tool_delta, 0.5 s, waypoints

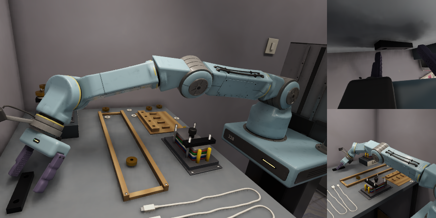R -274 290 326, -31 74 -60, 89 0 -45, 72. Camera 318, 4 34 94, 99 -11 0

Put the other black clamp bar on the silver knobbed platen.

R504510511500500500478
